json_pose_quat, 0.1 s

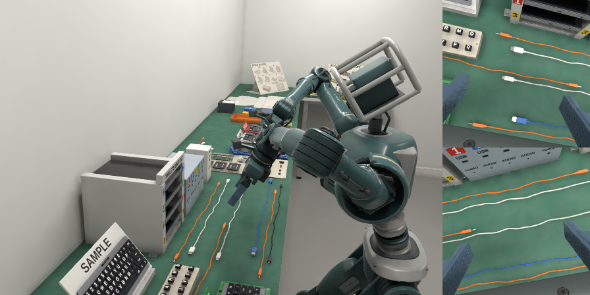R 414 -170 1039, 49 0 -87, 1 -100 1, 110. L 409 170 1042, 50 1 -87, 0 -100 -1, 110. Base. Camera 239 1263 1544, 19 -93 -31, -98 -21 4
{"right": {"position": [0.414, -0.170, 1.039], "rotation": [0.002, 0.967, 0.004, 0.254], "gripper": 0.110}, "left": {"position": [0.409, 0.170, 1.042], "rotation": [0.003, -0.966, 0.000, -0.258], "gripper": 0.110}, "base": [0.000, 0.000, 0.000]}

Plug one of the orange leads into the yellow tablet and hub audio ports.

{"right": {"gripper": 0.070}}
